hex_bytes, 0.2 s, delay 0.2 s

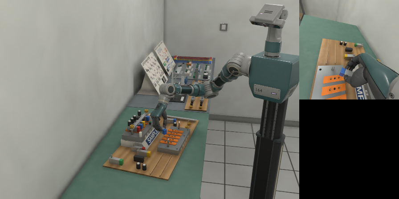R 63 828 1602, 21 97 -13, -76 8 -64, 15, tips 15 32 124, 24 62 125, 6 62 125, -10 43 56, -22 42 51. Base. Camera 959, 0 38 93, 100 1 0

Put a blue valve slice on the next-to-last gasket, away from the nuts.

85C75F85783186A646FF6800800800800800800800800800800800800800800800800800800
